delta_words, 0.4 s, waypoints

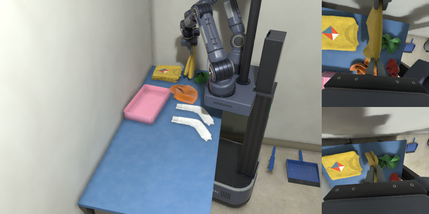R 215 919 1979, 13 99 -8, 97 -15 -21, 7. L 185 920 1840, 16 98 7, 97 -15 -21, 7. Base. Camera 1159, -2 60 80, 100 3 0

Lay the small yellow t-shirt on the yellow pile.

R left 21 down 57 away 5 open 1 L left 21 down 56 away 4 tipaway 0 close 2
